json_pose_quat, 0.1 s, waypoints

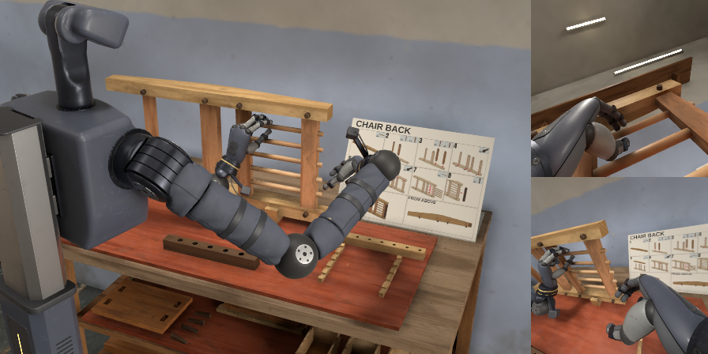R 581 -285 246, -20 74 -65, 96 27 0, 48, tips 15 15 124, 24 78 125, 6 78 126, -10 40 66, -21 39 60. L 657 -6 300, 97 -15 20, 21 6 -97, 19, tips 15 -30 124, 24 -63 125, 6 -64 126, -10 -43 56, -22 -41 51. Base. Camera -703 -1148 1000, 69 58 -43, 64 -77 -1
{"right": {"position": [0.581, -0.285, 0.246], "rotation": [0.335, -0.547, -0.723, -0.255], "gripper": 0.048, "thumb": [0.015, 0.015, 0.124], "index": [0.024, 0.078, 0.125], "middle": [0.006, 0.078, 0.126], "ring": [-0.010, 0.040, 0.066], "little": [-0.021, 0.039, 0.060]}, "left": {"position": [0.657, -0.006, 0.300], "rotation": [0.532, -0.387, 0.498, -0.565], "gripper": 0.019, "thumb": [0.015, -0.030, 0.124], "index": [0.024, -0.063, 0.125], "middle": [0.006, -0.064, 0.126], "ring": [-0.010, -0.043, 0.056], "little": [-0.022, -0.041, 0.051]}, "base": [0.000, 0.000, 0.000]}

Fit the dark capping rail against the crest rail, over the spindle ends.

{"right": {"position": [0.581, -0.284, 0.245], "thumb": [0.015, 0.016, 0.124], "middle": [0.007, 0.078, 0.126], "little": [-0.021, 0.040, 0.060]}, "left": {"position": [0.656, -0.006, 0.301], "gripper": 0.020, "thumb": [0.015, -0.029, 0.124], "index": [0.024, -0.064, 0.125], "middle": [0.006, -0.065, 0.126], "ring": [-0.010, -0.042, 0.061], "little": [-0.021, -0.039, 0.056]}, "base": [0.000, 0.000, -0.001]}
